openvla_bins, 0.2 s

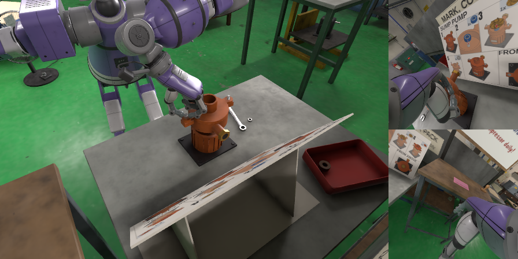R -563 -13 495, 2 70 71, 36 66 -66, 96, tips 15 -12 123, 21 106 124, 4 106 125, -13 107 122. L -19 -31 603, 1 70 71, -99 -9 11, 3, tips 18 -33 106, 18 -59 108, 6 -43 74, -10 -40 65. Base. Camera 550, -2 -70 -71

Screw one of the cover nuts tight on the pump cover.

128 128 128 128 128 128 255 128 128 128 128 128 128 128 128 128 128 128 128 127 128 128 128 108 108 7 128 127 127 128 128 127 128 128 128 128 128 128 128 128 128
